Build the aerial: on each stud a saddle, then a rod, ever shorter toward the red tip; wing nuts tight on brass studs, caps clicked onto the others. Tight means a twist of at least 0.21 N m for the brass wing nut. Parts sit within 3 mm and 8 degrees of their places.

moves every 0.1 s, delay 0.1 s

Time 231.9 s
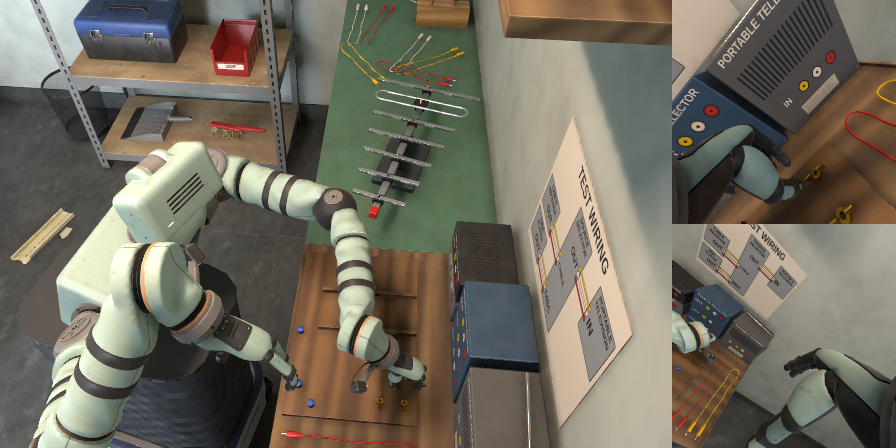C549 R477674337500600500595500469081t513490603i518589604m503590605e417684312 L538772375500600500400500506011t512477604i513445605m505463563e502723451

L499509499
L499511501
L499513502
L499513502
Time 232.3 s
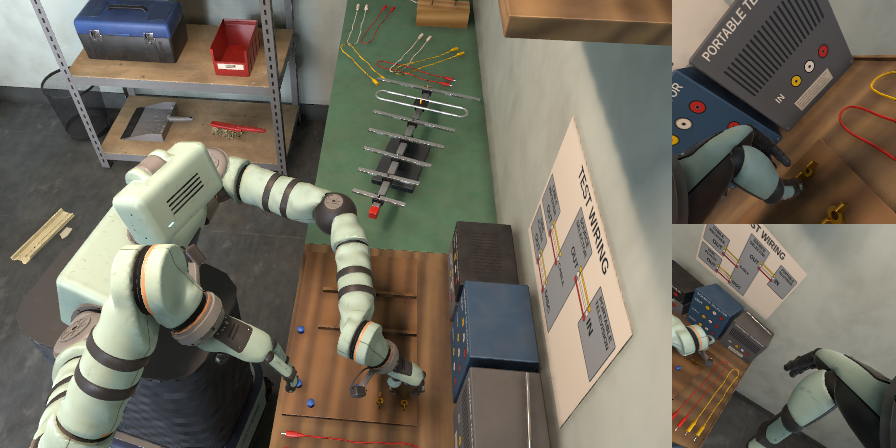C549 R477674336500600500595500469081t513490603i518589604m503590605e417684311 L538777374500600501400500508011t512477604i513445605m505463563e502725451

L499509501
L499505501
hold
hold
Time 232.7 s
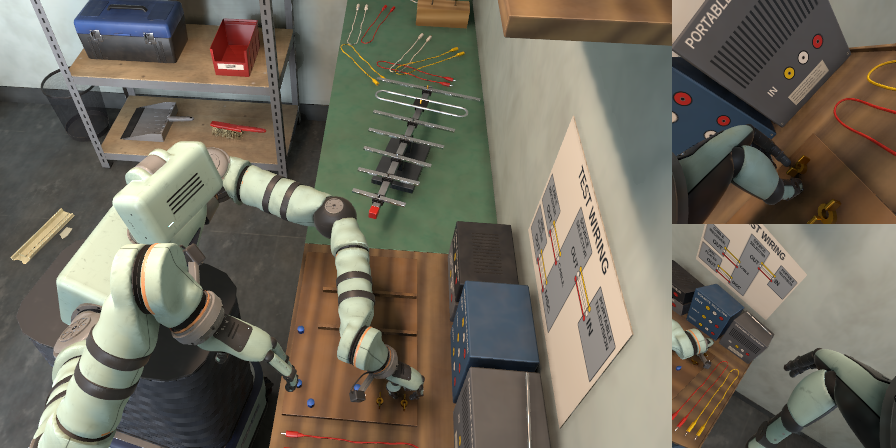C549 R477674337500600500595500469081t513490603i518589604m503590605e417684311 L537781374500600500400500508011t512477604i513445605m505463563e502728450

Lt500497500i500502500
Lt500495500i500504500
L499499502i500504500
Lt500496500i500504500
Lt500496500i500504500
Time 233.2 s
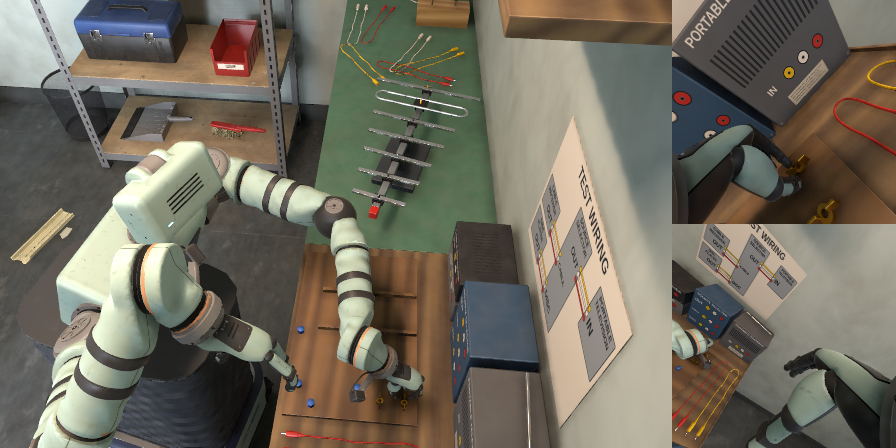C549 R477674337500600500595500469081t513490603i518589604m503590605e417684311 L537781374500600500400500508005t513473604i513448605m505463563e502728450

L499498501t500496500i500505500
Lt500496500i501505500
Lt500496500i501505500
Lt500496500i501505500
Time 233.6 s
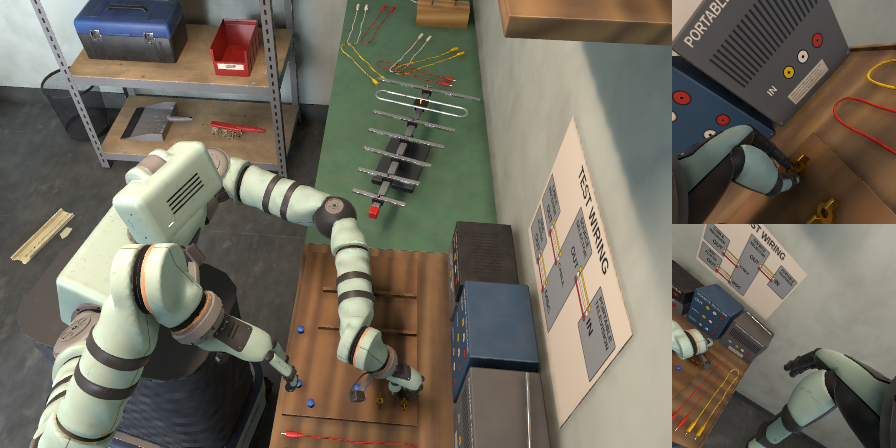C549 R477674337500600500595500469081t513490603i518589604m503590605e417684311 L537781374500600500400500508000t513469604i513453606m505463563e502728450

Lt500499499i500502499
Lt501495498i501506498m500500499
Lt501491496i501509496m500500497
Lt501489496i502510496
